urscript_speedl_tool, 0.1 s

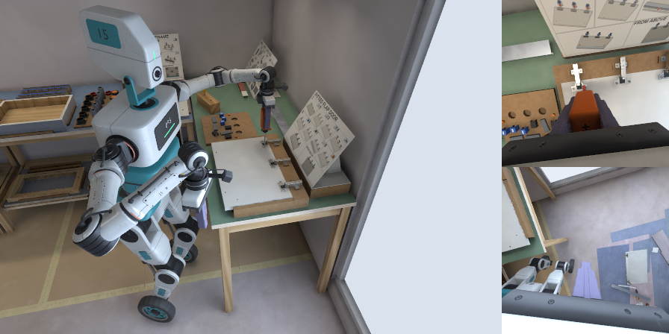R -140 749 630, 0 100 0, -19 0 -98, 0. L 80 846 1354, 0 100 1, 22 1 -98, 42. Base. Camera 1028, 1 64 77, 100 -1 0

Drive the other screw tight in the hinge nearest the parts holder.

speedl(in_tool([0.000, 0.000, 0.000, 0.00, 0.00, 0.00]), a=5) # right
rq_move(255) # right
speedl(in_tool([-0.008, -0.004, 0.004, 0.00, 0.00, 0.00]), a=5) # left
rq_move(252) # left
set_base([0.000, 0.000, 0.00])
